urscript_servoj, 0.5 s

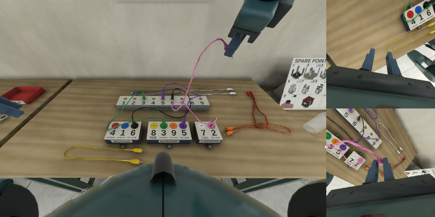R joints 140 43 -101 113 103 -94 6, 425 -181 338, 48 -12 -87, 74 -47 48, 13. L joints 129 100 -98 118 106 -102 -18, 322 419 211, 25 -22 -94, -66 -75 0, 30. Torso joints 353. Base. Head 0 46. Camera 110 0 433, 70 0 -72, 0 -100 0
servoj([2.4449, 0.7492, -1.7566, 1.9646, 1.7938, -1.6470, 0.1052]) # right
rq_move(224) # right
servoj([2.2510, 1.7518, -1.7023, 2.0625, 1.8529, -1.7823, -0.3177]) # left
rq_move(187) # left
set_torso([0.353])
set_base([0.000, 0.000, 0.0000])
set_head([-0.0001, 0.7979])

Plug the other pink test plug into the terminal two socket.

servoj([2.4128, 0.6074, -1.6881, 1.9516, 1.7868, -1.4141, 0.5561]) # right
rq_move(255) # right
servoj([2.2518, 1.7510, -1.7009, 2.0618, 1.8544, -1.7843, -0.3167]) # left
set_base([0.000, 0.000, 0.0001])
set_head([0.0022, 0.7969])
